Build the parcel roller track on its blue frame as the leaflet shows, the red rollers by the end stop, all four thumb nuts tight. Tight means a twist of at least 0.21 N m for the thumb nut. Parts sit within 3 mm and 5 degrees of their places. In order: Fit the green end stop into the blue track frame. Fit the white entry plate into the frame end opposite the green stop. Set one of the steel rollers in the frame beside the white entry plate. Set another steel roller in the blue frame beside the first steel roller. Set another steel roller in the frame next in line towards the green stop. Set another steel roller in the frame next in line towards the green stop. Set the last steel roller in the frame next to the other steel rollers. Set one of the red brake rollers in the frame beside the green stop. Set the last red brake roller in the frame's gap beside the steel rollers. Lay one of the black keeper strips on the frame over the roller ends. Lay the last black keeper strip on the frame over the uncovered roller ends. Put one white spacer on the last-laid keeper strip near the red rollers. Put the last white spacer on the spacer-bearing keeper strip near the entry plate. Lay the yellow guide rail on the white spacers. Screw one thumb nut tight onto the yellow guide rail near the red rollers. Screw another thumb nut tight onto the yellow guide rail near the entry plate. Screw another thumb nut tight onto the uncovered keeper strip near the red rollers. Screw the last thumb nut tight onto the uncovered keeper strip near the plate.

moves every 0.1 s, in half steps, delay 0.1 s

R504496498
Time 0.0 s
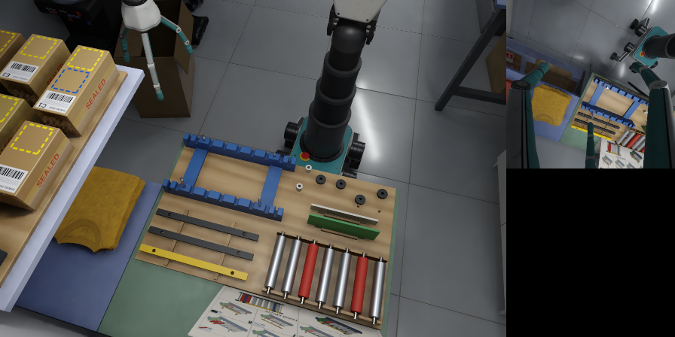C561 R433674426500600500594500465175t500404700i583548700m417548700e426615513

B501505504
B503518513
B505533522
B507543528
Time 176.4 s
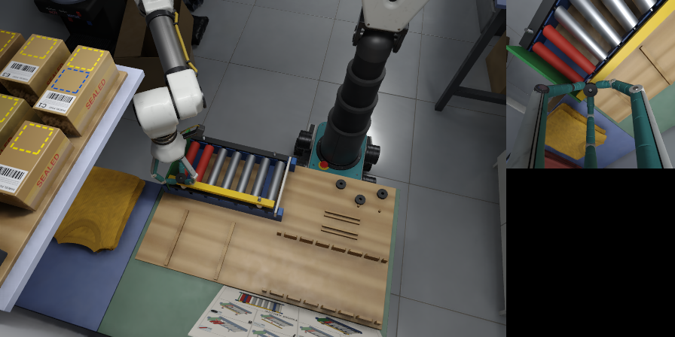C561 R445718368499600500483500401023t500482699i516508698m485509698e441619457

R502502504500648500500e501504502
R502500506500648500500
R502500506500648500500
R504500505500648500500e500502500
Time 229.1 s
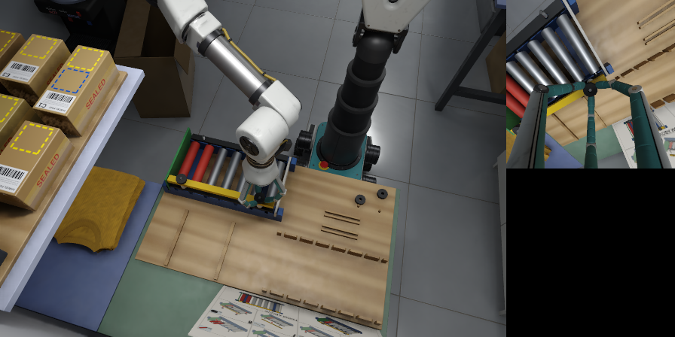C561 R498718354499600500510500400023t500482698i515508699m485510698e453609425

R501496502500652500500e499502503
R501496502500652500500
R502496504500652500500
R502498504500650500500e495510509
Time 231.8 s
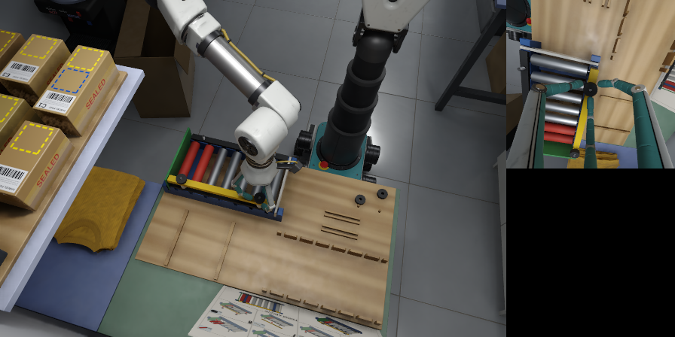C561 R498718354500600500455500411035t500476700i520512700m479512699e453611426

R503496501500348500500e500494500
R501496502500348500500
R502498504498348501500e500490500
R502498504500350500500
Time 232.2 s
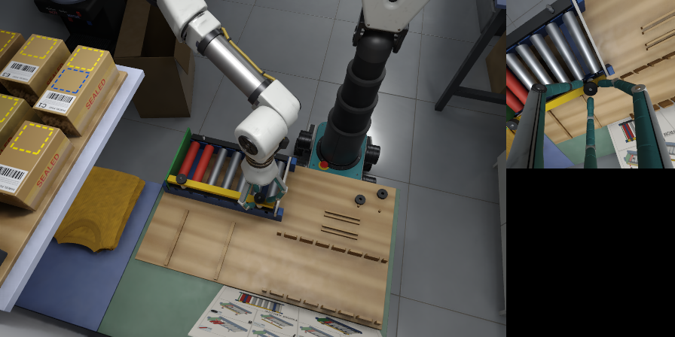C561 R498717354500600500540500408035t500476700i521512700m479512699e453609425

R503498503500350500500
R503498501500348500500e500492500
R503498501498348501500
R503496501498348501500
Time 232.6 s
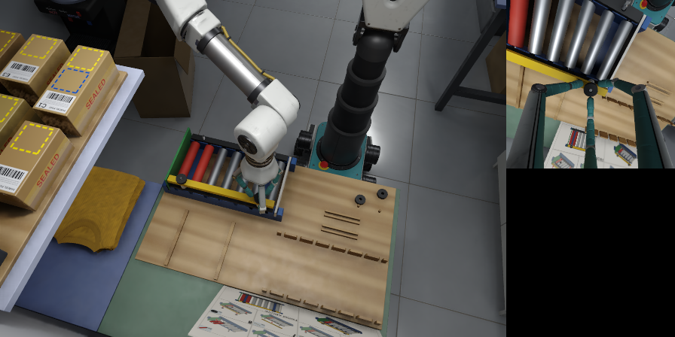C561 R498718354500600500596500472035t500476700i521512700m479512699e453608425

R503498501498348501500
R501498502501348502500
R501498502501348502500
R503496501500348500500
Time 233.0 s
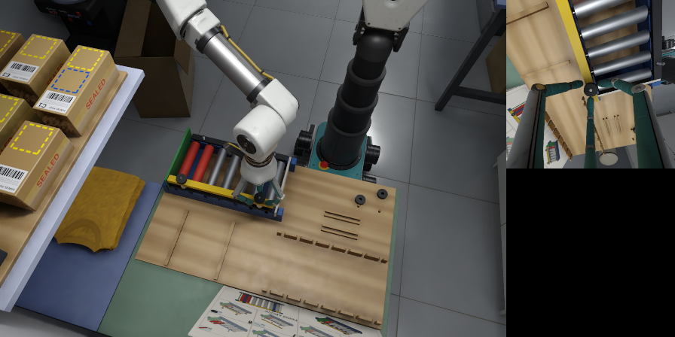C561 R498718354501600499583500555035t500476700i521512700m479512699e453607426

R503496501500348500500
R503496501500348500500
R503498501498348501500
R503498501498348501500
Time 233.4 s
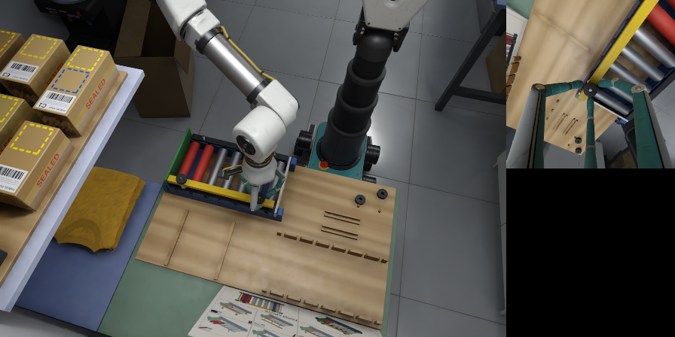C561 R498717354501600500511500599035t500476700i521512700m479512699e453608425

R503498501500374500500
R503498501500422500500
R503498501
hold
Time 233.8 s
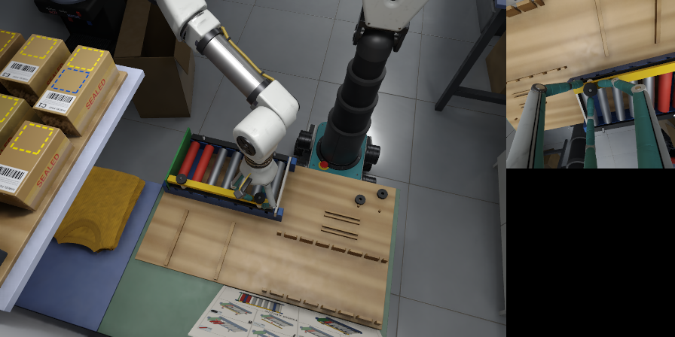C561 R498717354501600500448500586035t500476700i521512700m479512699e453608425

hold
hold
Rt500503500i497499500m502499500
Rt500505500i495498500m504498500
Rt500505500
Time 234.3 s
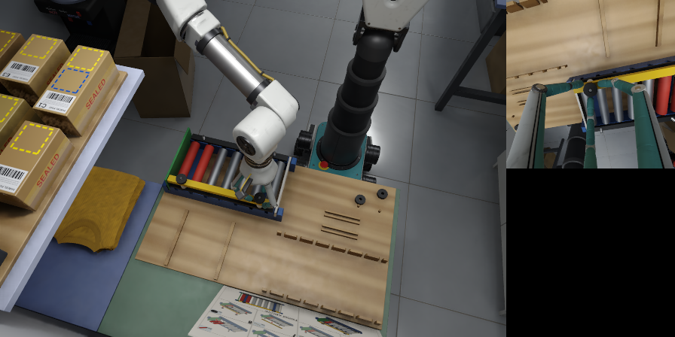C561 R498717354501600500446500584033t500478700i520511700m479512699e453608425

R503496501500510500500t500504500i497498500m504498500
R503498501500550500500t500503499i497498499m503499499
R503498503500598500500t500507497i491494496m508496497
R503498503500632500500t500510496i486492494m512492495
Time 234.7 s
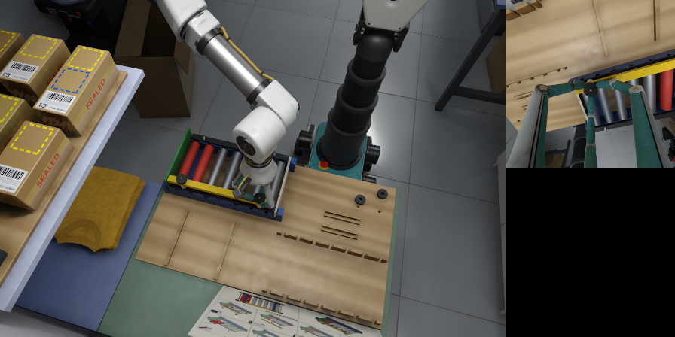C561 R498717354501600500460500591026t500481700i517509700m483511699e453608425

R503496501500646500500t500511497i484493495m512491496
R503496501500650500500t500511497i484495495m511491496
R503496501500652500500i483494494m512489495
R503496501500652500500t500513496i481492493m515488494
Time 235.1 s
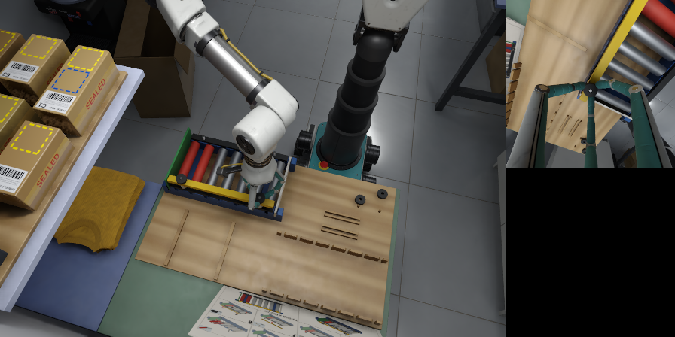C561 R498718354501600500540500592023t500483699i516509699m484510699e452611427

R503496501500652500500i480491493m516487494
R504496500500652500500t500514495i479491492m518487493e508456484
R504496500500652500500
R504496498501652502500e508460484
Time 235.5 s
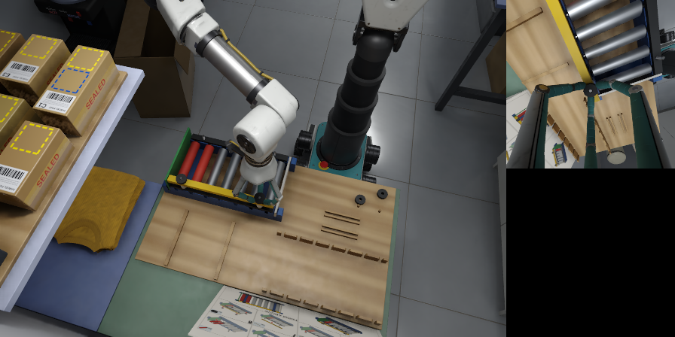C561 R498718354501600499596500528023t500483699i516509699m484510699e452612427

R502496499500652500500
R502496499500652500500e500504500
R502496499500652500500
R502496499500652500500e501506497
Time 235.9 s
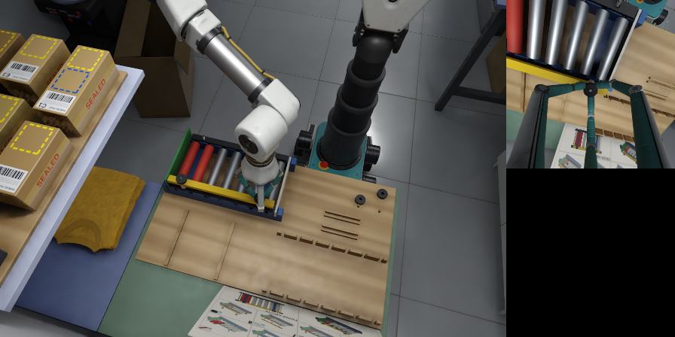C561 R498718354500600499583500444023t500483698i516509699m484510699e453608425

R502496499500652500500i478492492m517486492
R500496500500652500500
R500496500500652500500e496508506
R500496500500652500500
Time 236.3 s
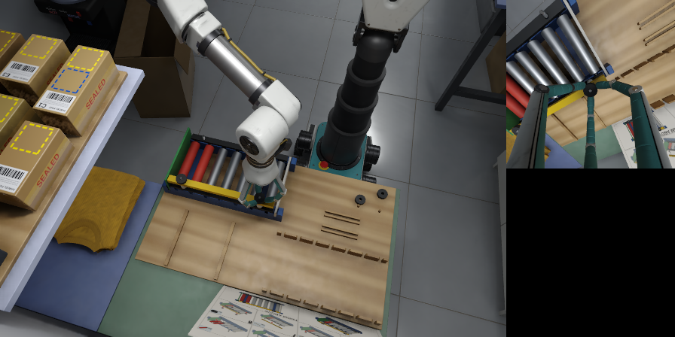C561 R498718354500600500511500401023t500483698i515510699m484509699e453609425

R500496500500652500500e500506500
R499496503500652500500
R499496503500652500500
R501498502500652500500i481490493m517487493e499508503
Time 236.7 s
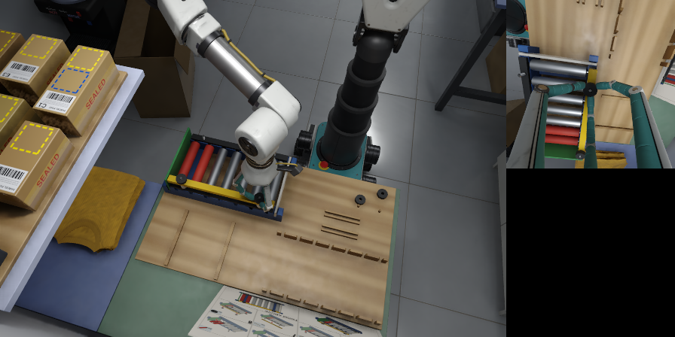C561 R498718354500600501430500428023t500482698i514510699m484509698e453611426

R501496502500652500500
R502496504501652502500
R502498504500644500500e496506506
R502496504500604500500
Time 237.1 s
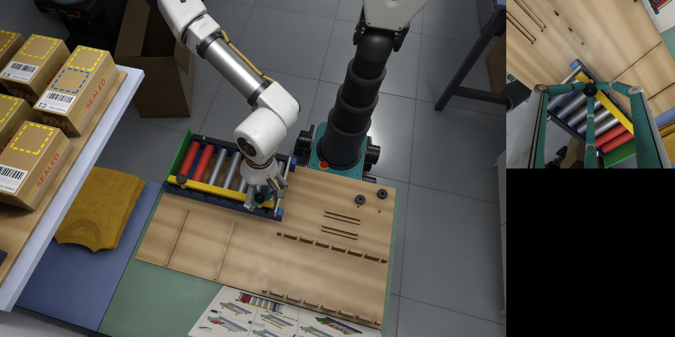C561 R498718354500600501400500507023t500482698i514510699m484509698e452612426

Ri482489493
Rt500510498i488492496m511491496
R503496503500506500500
Rt500510497
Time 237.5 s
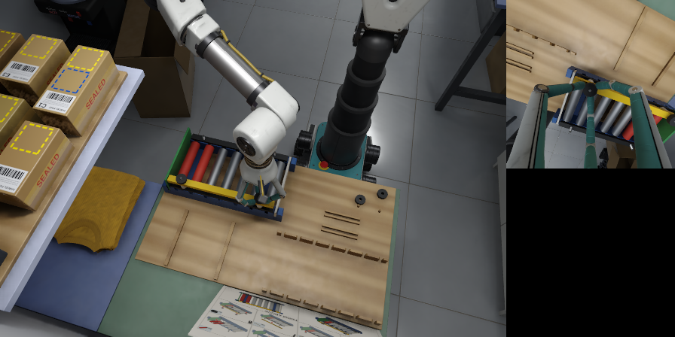C561 R498718354501600500409500541023t500481699i515509699m484509699e452612427

Ri487493495m510490496
hold
Rt500505499i493496498m505495498
Rt500500501i500500501m501500500
R503498503500498500500t500499500i501500500m499501500
Rt500498500i501501500m499501500
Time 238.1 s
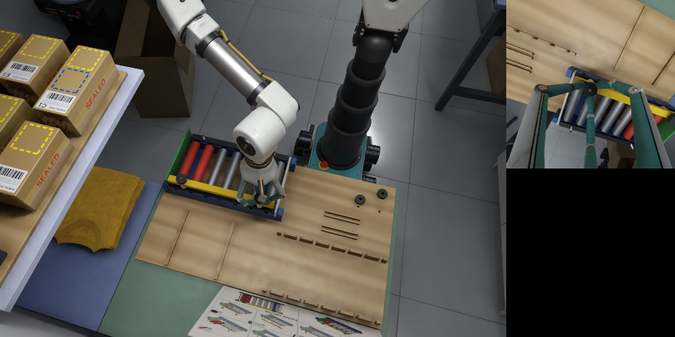C561 R498718354501600500409501541025t500480700i516510700m484510699e452612427

R503498501500472500500t500498499i501501499m498501499
R503498501501426502500t500497500i502501500m497501500
R503496501501382502500m498501500
R503496501500358500500e501492497
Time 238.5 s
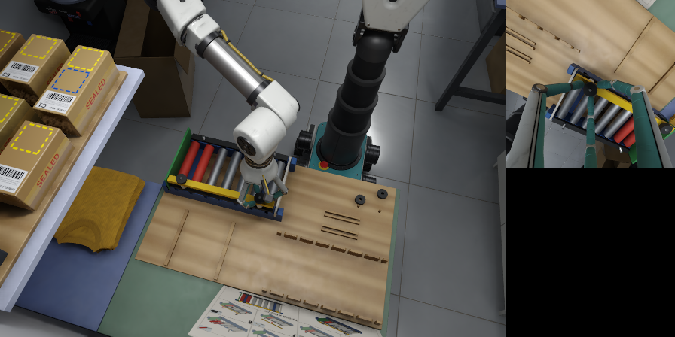C561 R498718354500600501402500519031t500478699i518511699m481511699e452612427

R503496501500352500500t500499500i502501500m499500500
R503498501500350500500t500499500i502501500m498501501e500488500
R503498501500348500500
R503498501500348500500i501500500e500492500
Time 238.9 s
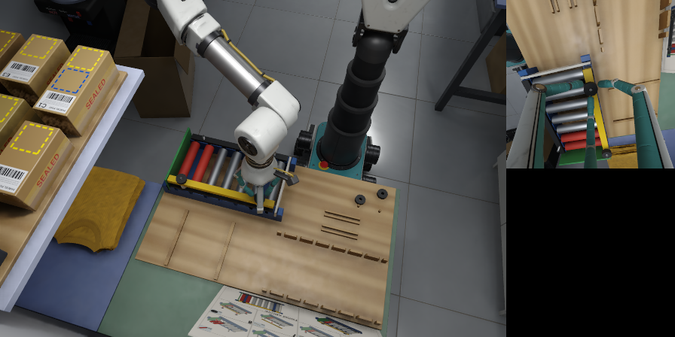C561 R498718354500600501421500438034t500476699i520512700m480512699e453611426

R503498501500348500500
R503496501500348500500e499490503
R503496501500348500500
R503496501500348500500e499490503
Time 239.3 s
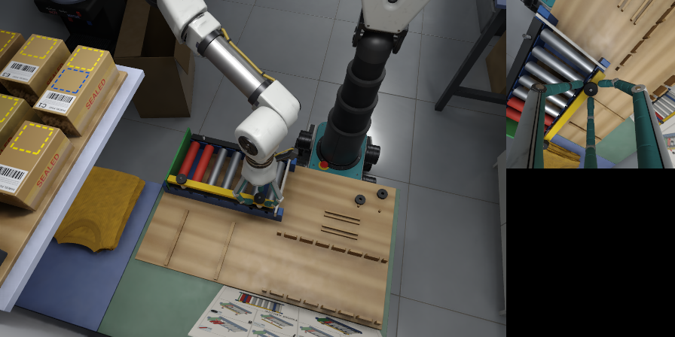C561 R498718354500600500497500400035t500476699i521512700m479512700e453610426

R503500503500348500500
R503498501500348500500e500494500
R503498501500348500500
R503496501498348501500e499490498
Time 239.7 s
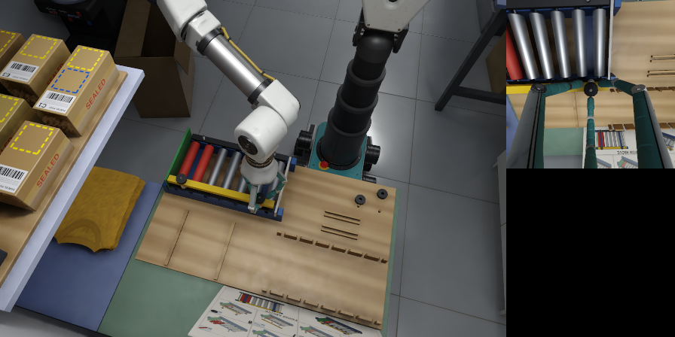C561 R498718354500600500575500434035t500476699i521512700m479512700e453609425

R503496501498348501500
R501496502498348501500
R501498502500348500500
R501498502500348500500
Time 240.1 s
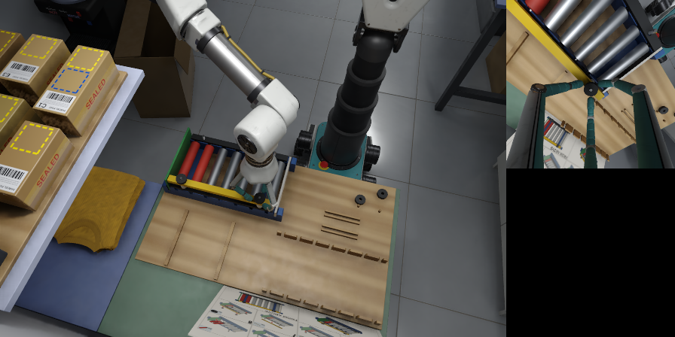C561 R498718354500600499599500516035t500476699i521512700m479512700e453607425

R503498501500348500500
R503498501498348501500
R503498501498348501500
R503496501498348501500
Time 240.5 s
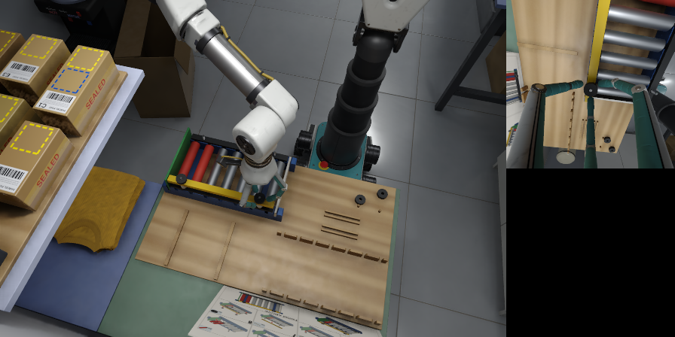C561 R498718354501600500551500586035t500476699i521512700m479512700e453608426

R503496501500348500500
R503496501500348500500
R503498501500374500500
R503498501498422501500
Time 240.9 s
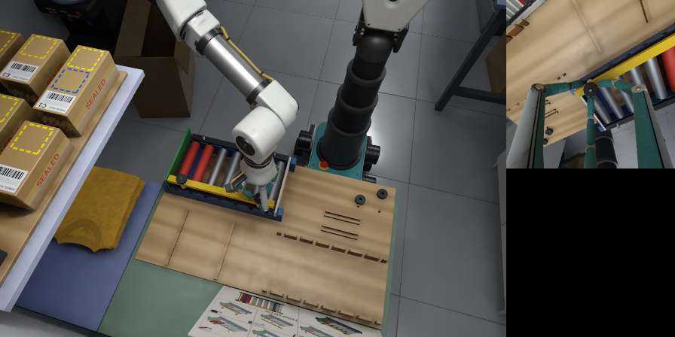C561 R498718354501600501467500594035t500476699i521512700m479512700e453608425

R503498503498464501500
Re509470490
Re510468487
hold
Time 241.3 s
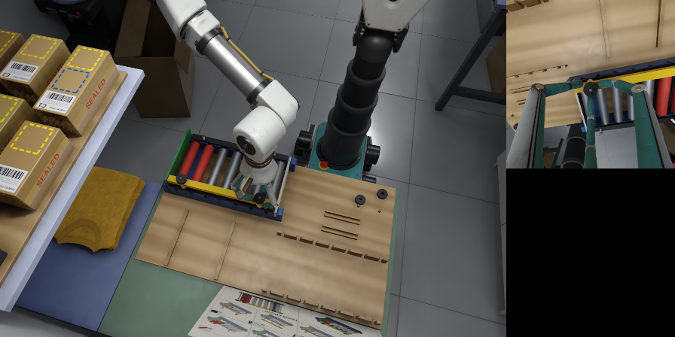C561 R498718354501600500445500584035t500476699i521512700m479512700e453608426

Rt500502500i497498500m502498500
Rt500505500i496497500m504497500
R503498501500502500500i496497500m504497500
Rt500504500i497498500m504498500
R503498501500510500500t500503499i495497498m505498498
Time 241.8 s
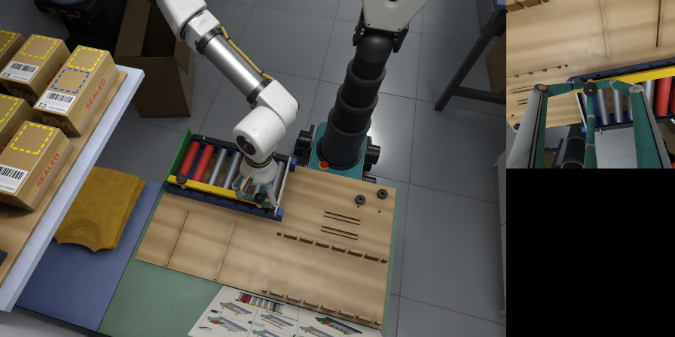C561 R498718354501600500446501584027t500480700i517510700m483510700e453608426

R503498501500550500500t500507497i489494496m510495496
R501498502500598500500t500511496i485492494m514492494
R503498501500632500500m513491495
R503496501500646500500i484494495m513490495
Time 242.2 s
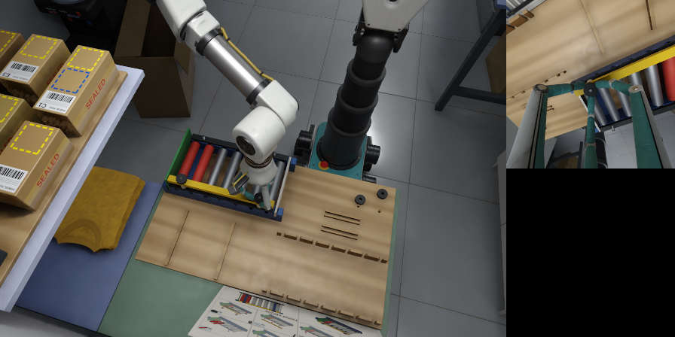C561 R498718354501600500476500597023t500482698i516508699m485510699e452609426

R503496501500650500500
R503496501500652500500t500511497i483493494m514489494
R503496501500652500500t500512496i481492493m517488493
R503496501500652500500t500513496i479491493m518487493
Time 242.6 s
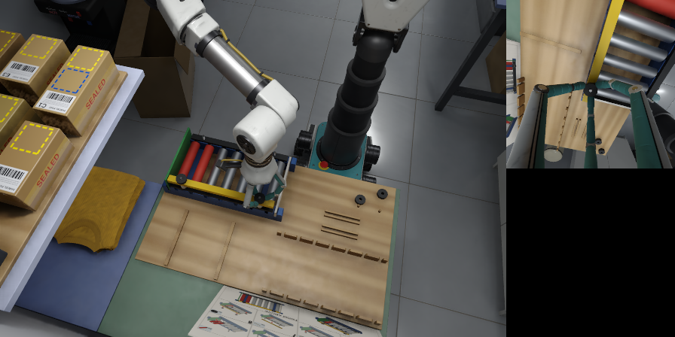C561 R498718354501600499558500581023t500482698i516508699m484510699e452612427

R503496501500652500500
R503496501500652500500i479492492e509446481
R503496501500652500500
R502496499500654500500e509456481
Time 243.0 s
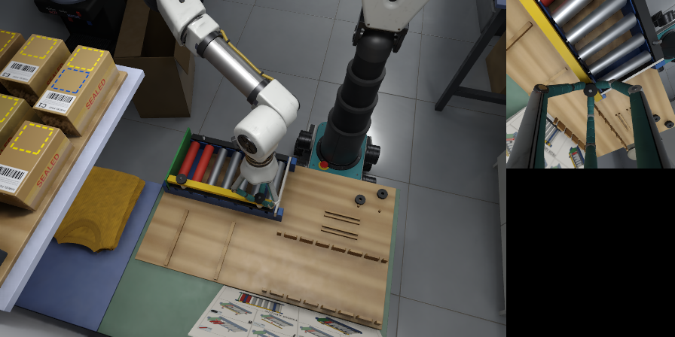C561 R498718354500600499600500508023t500482698i516508699m484509699e452613427

R502496499500654500500
R502496499500654500500
R502496499500652500500e500508500
R500496500500652500500
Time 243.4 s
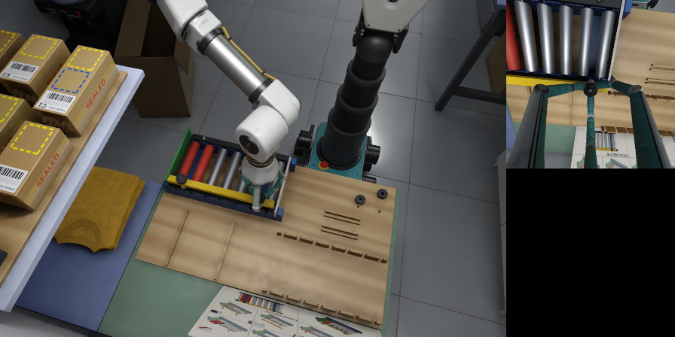C561 R498718354499600500569500428023t500482698i516508699m484509699e453608425

R500496500500652500500e500506500
R500498500500652500500
R500496500500652500500i479493492m518486492
R501496502500654500500e496510506
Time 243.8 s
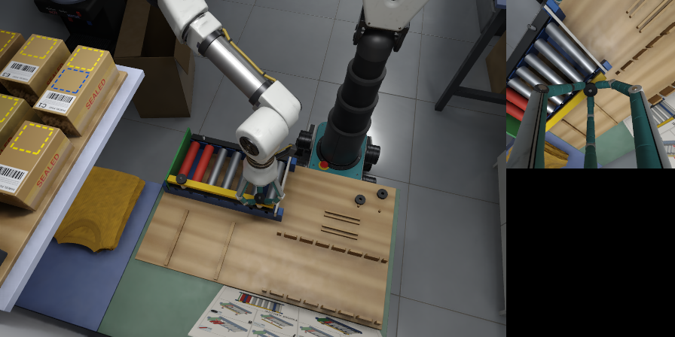C561 R498718354499600500489500401023t500482698i515508699m484509699e453609425

R499496503500654500500
R499496503500652500500e496506506
R499496503500652500500
R501496502500652500500e499508503
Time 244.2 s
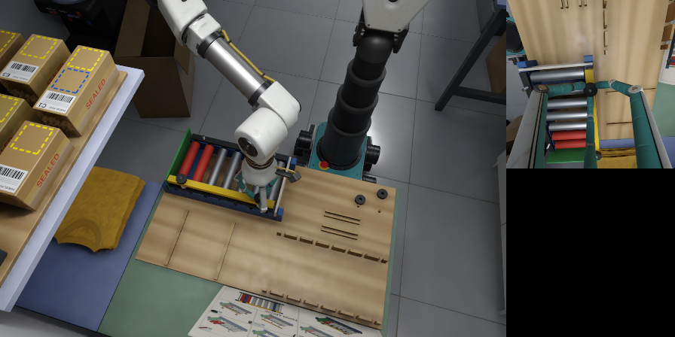C561 R498718354500600501416500445023t500482698i515508699m484508699e453611426

R502498504500652500500
R502498504500644500500
R502498504500604500500e496506506
R502496504501558502500
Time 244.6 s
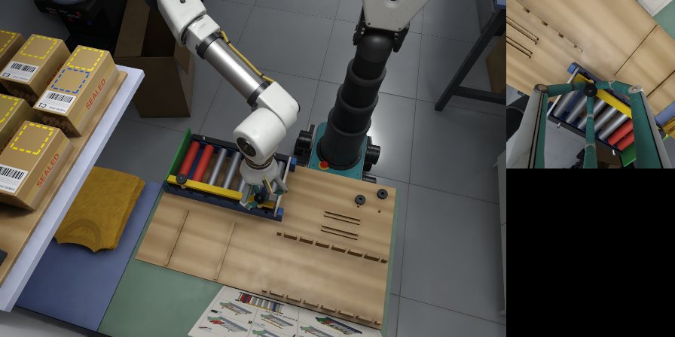C561 R498718354501600500404501527023t500482698i515508699m484508699e452613427

hold
hold
hold
hold
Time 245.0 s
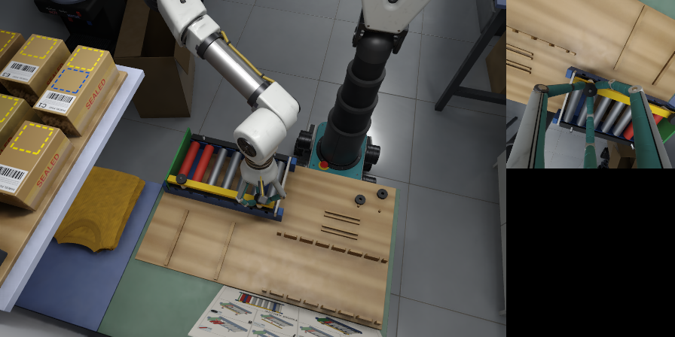C561 R498718354500600501409500542023t500482698i515508699m484508699e452613426

Rt500507498i490497497m510494497
R503496503500498500500t500501500i500500501m500500501
Rt500499500i501500500m499500500
R503498503500488500500t500498500i501501500m499500500
R502498504500448500500t500498500i501501499m498501499
R503498501500402500500t500498500
